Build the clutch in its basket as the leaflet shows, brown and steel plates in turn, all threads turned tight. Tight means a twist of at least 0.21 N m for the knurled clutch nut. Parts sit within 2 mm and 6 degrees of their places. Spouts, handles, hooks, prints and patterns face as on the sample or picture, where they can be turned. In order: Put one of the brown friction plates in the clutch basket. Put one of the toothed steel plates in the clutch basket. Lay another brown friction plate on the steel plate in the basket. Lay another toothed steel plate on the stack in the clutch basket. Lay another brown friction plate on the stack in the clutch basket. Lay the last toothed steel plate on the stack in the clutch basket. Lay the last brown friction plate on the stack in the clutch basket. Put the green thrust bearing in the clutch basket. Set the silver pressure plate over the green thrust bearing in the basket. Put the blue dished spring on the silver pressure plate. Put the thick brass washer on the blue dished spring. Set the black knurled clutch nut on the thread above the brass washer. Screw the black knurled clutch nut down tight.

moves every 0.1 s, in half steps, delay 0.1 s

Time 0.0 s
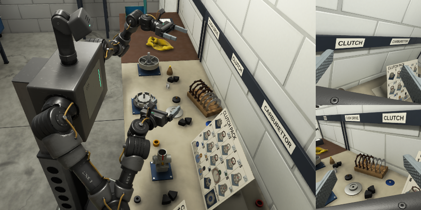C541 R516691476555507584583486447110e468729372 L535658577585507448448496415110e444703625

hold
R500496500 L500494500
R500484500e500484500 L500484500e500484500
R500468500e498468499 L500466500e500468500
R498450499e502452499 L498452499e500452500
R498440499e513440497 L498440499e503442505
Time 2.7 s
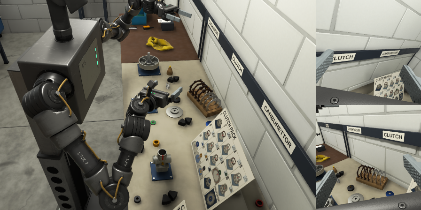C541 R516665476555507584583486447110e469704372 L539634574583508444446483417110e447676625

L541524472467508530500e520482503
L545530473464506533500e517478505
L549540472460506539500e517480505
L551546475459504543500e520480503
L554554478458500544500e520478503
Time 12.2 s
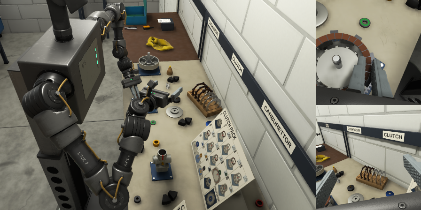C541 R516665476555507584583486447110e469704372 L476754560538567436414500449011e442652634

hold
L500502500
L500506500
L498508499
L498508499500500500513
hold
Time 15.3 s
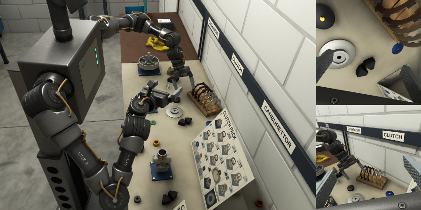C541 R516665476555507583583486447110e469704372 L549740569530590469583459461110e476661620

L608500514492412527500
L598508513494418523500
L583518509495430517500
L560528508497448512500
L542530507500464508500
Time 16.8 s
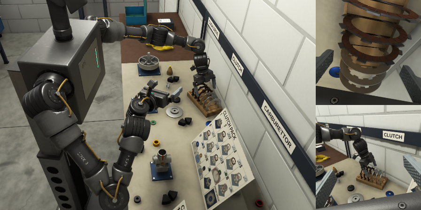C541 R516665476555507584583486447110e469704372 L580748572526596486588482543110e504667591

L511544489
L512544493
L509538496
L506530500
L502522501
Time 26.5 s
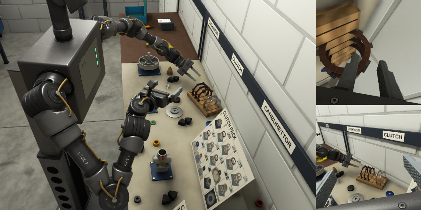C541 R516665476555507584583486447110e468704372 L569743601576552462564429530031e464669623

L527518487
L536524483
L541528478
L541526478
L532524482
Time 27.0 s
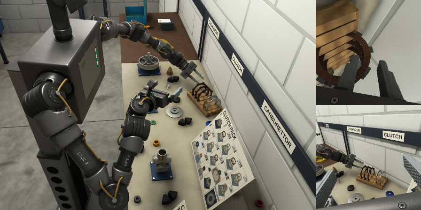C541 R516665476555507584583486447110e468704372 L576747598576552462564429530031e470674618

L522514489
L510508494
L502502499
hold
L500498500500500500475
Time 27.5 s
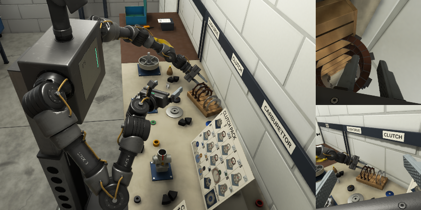C541 R516665476555507584583486447110e469704372 L581751596576552462564429530031e475677613

L500500500
hold
hold
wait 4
L500494500
L500486500
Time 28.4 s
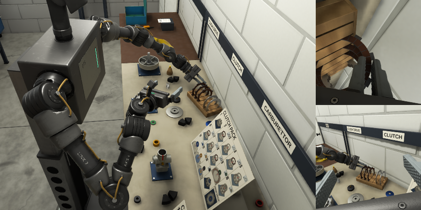C541 R516665476555507584583486447110e468704372 L581751596576552462564429530011e475677613

L500472500
L498456499
L498434499
L498418499
L494406498502502501500
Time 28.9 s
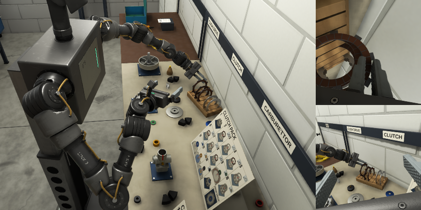C541 R516665476554507584583486447110e468704372 L581743596577552463564429530011e473672617

L487404494507506498500
L470420489516514496500
L449442482525524492500
L424472475537536487500
L407494468544546483500
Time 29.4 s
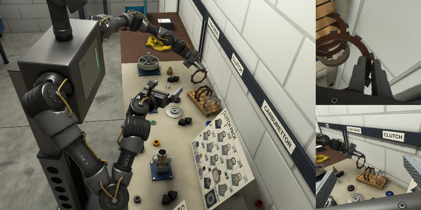C541 R516665476554507584583486447110e468704372 L575723594575554462564425518011e466659626

L392514462552554479500
L383524459554558478500
L379528458553562473500
L377530457551564473500
L379530458549564472500
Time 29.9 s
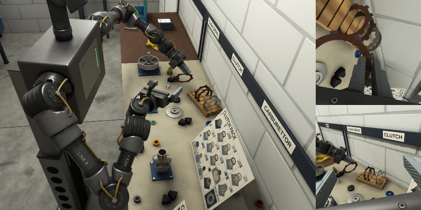C541 R516665476554507584583486447110e468704372 L550726585566560455544420459011e453649632

L379530458548564470500
L379532458547566467500
L379530458545566467500
L379528458543568464500
L379528458541568464500
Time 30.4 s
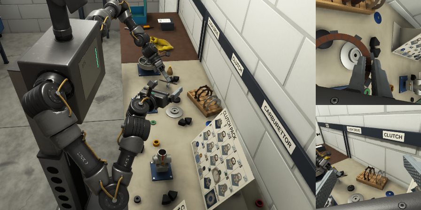C541 R516665476554507584583486447110e468704372 L520733575555564447492441420011e444642635

L377530457537568463500
L379530458536568462500
L386532462531564463500
L396538465529560464500
L413544469523550471500
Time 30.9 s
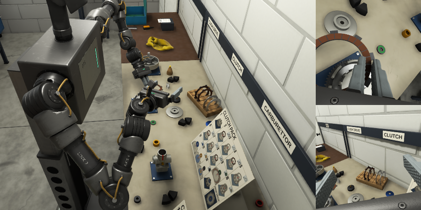C541 R516665476554507584583486447110e468704372 L491740565544566440434478428011e441640635

L434550477517538478500
L458550486511526484500
L477546492505514491500
L491534495501506496500
L496524499
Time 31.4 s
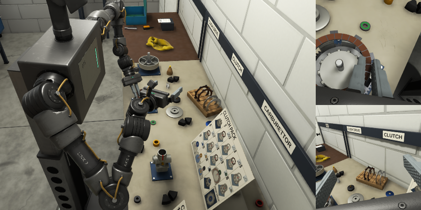C541 R516665476555507584583486447110e468704372 L476751560537567436414500449011e441649634

L499512502
hold
hold
L501504498502500501500
L500506500
L500508500
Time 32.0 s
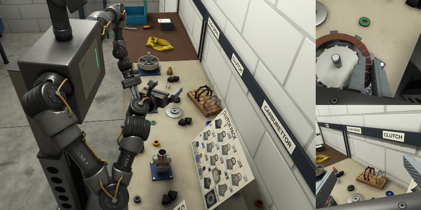C541 R516665476555507584583486447110e468704372 L476755560537567436414500450011e442652634

L499508502501500498513e509508496
hold
hold
hold
L497502497499500502500
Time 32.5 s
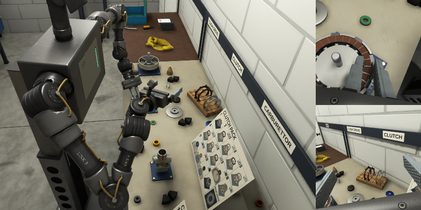C541 R516665476555507584583486447110e468704372 L476756561538567436414501450024e443653633

hold
hold
hold
L497490497
L497476497
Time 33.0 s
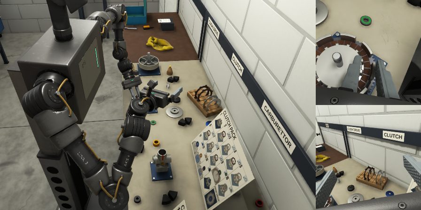C541 R516665476555507584583486447110e468704372 L476756561538567436414501450024e443653633

L500452500
L500432500
L506414502499496502500
L514404502498492506511
L534414505496484513500
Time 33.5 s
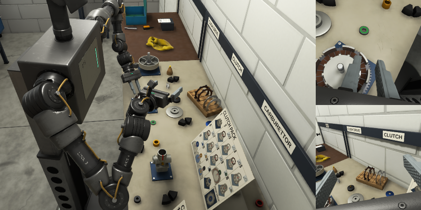C541 R516665476555507584583486447110e468704372 L477741561538567437414500448024e440642635

L555434511492474521500
L583462517488460530500
L604482521483448537500
L619498521480440540500
L623504520480434542500
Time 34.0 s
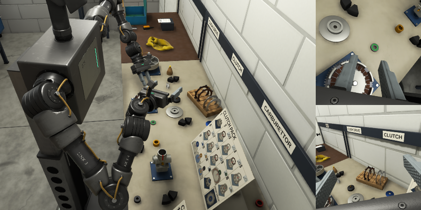C541 R516665476555507584583486447110e468704372 L494730564541571442436477427035e437632636

L621504511477428544500
L617504504477424544500
L613506498474422541500
L613506496473418538500
L615506497471416536500
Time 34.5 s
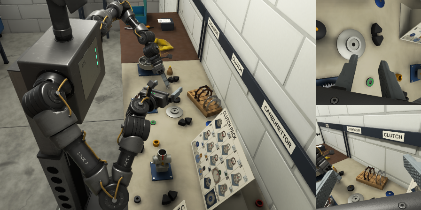C541 R516665476555507584583486447110e468704372 L523731566546576455500449414035e448645634

L618504500469416535500
L624504503469416531500e584546461
L626504508467414528500
L628506509468414526500
L628506511466414524500
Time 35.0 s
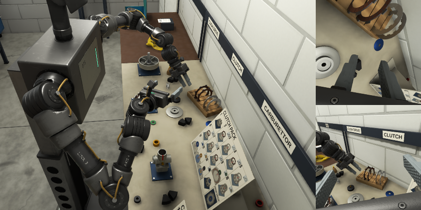C541 R516665476555507583583486447110e468704372 L552732567552579469565439454035e467657626

L626506510465416519500
L621508511465418515500
L604518508470428510500
L585528507475440508500
L557538505482460503500
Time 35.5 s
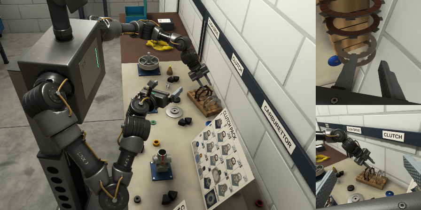C541 R516665476555507583583486447110e468704372 L581735569557581483582447521035e486667610

L536540506489474501500
L515534504
L506524502
hold
hold
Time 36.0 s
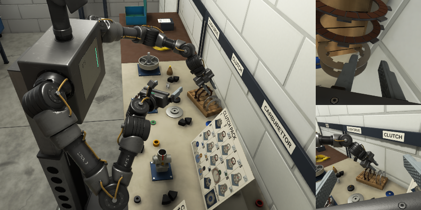C541 R516665476555507584583486447110e468704372 L588743569558580486578450538035e491673603

L500500500
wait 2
L502506499
L509514498
L518528495
L527538493
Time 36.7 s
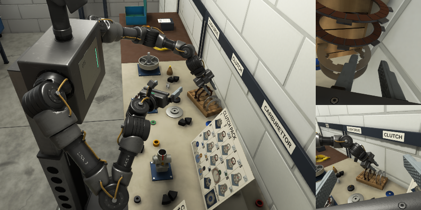C541 R516665476555507584583486447110e468704372 L588744569558580486578450537035e492674601

L531544492
L531542492
L525534492
L516522494
L507510498
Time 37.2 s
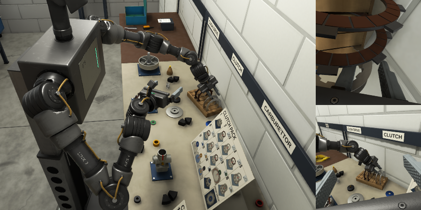C541 R516665476555507584583486447110e468704372 L595754567558580486578450537035e497678592

L502504501
hold
L500500500500500500473
hold
hold
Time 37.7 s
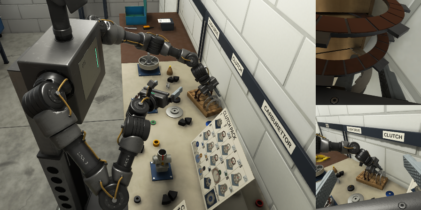C541 R516665476555507584583486447110e468704372 L596755567558580486578450537035e498678590

hold
hold
hold
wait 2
L498494499
L498488499
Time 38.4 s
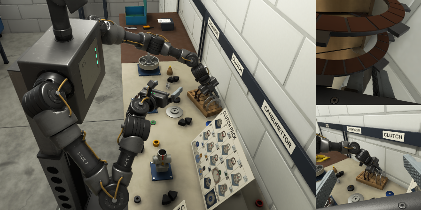C541 R516665476555507584583486447110e468704372 L596755567558580486578450537014e498678590

L500474500
L502462501
L500440500
L498426499
L494410498500502500500e499454535
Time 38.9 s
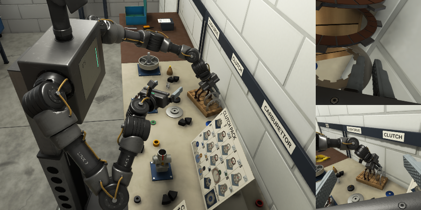C541 R516665476554507584583486447110e468704372 L596747567558580486578450537014e498676593

L490408493502506499500
L476416483507512496500
L462432471510520493500
L443458459516528488500
L429478451521536483500
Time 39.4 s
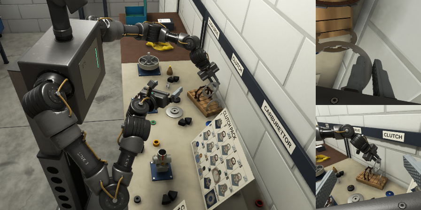C541 R516665476554507584583486447110e469704372 L591727563560579485579445527014e495666602

L411500440526542480500
L401510437531546478500
L395518437534550476500
L391520443535550472500
L389522450537550471500
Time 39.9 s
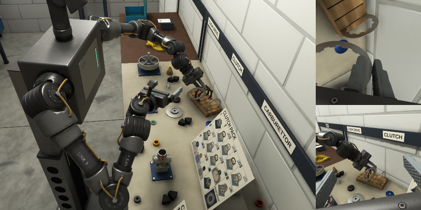C541 R516665476554507584583486447110e469704372 L568728549567571481569430483014e484668612

L389522459540550470500
L391524474542550468500e433516531
L393524489545550465500
L398524509550550462500
L400524524553550461500
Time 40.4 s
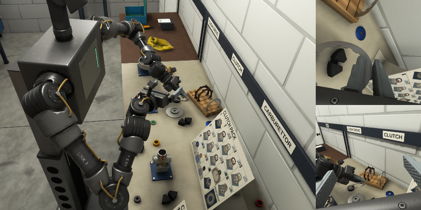C541 R516665476554507584583486447110e469704372 L542734542575561474533431436014e468672620

L403524535553546461500
L400522538549542460500
L394522537546536461500
L389518531543530464500
L385516526540526470500
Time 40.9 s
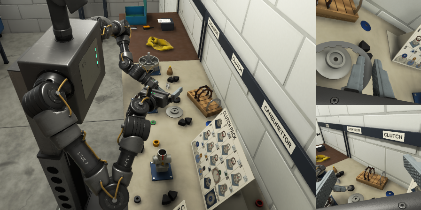C541 R516665476554507584583486447110e469704372 L517739550582548468487461409014e449674626

L382516521537522473500
L389522517532520474500e451518497
L401530514527518477500
L422538511522514481500
L440542508516510486500
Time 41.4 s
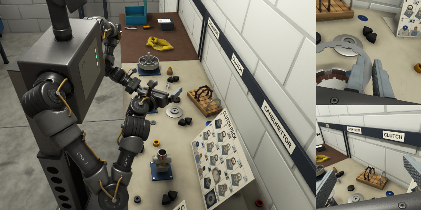C541 R516665476554507584583486447110e468704372 L490744555585539466466491406014e436678626

L462544504510506493500
L479540502507504496500
L492532500
L498522499
hold
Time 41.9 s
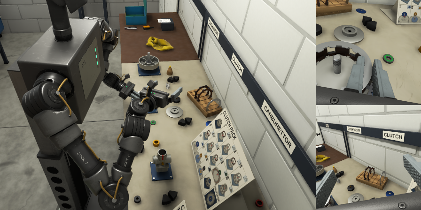C541 R516665476555507584583486447110e468704372 L483753556586537465462500408014e430684623

hold
L500500500
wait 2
L500502500
L500506500
L500508500
L500506500500500500513
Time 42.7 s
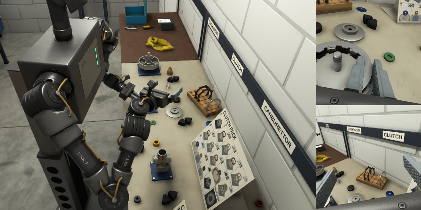C541 R516665476555507584583486447110e468704372 L483755556586538465462500407014e430685622

hold
hold
hold
hold
hold
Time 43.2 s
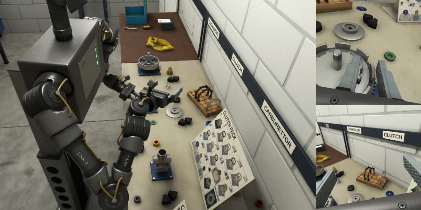C541 R516665476555507584583486447110e468704372 L483755556586537465462500408027e430686622

L500492500
L500480500
L503464503498498501500
L509454505493496502504
L524446511486494506500
L539444515478492511500
